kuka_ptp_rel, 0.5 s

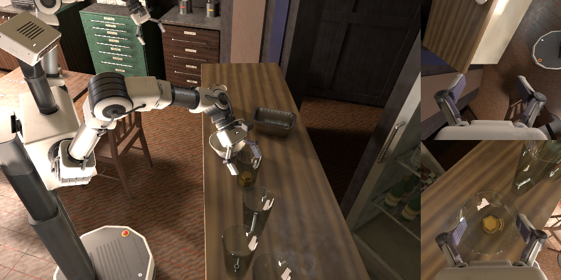R joints 159 22 96 -72 -63 100, 558 -535 100, 18 -67 -72, -97 -26 0, 96. L joints 170 14 87 12 -64 79, 555 263 208, 34 -38 -86, -93 -2 -36, 96. Torso joints 768. Camera 146 -1063 779, 35 67 -66, 88 -47 0

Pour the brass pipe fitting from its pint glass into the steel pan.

R: PTP_REL {A1 -0.08, A2 -0.05, A3 -0.17, A4 0.17, A5 -0.03, A6 -0.21}
R: GRIP(57.5)
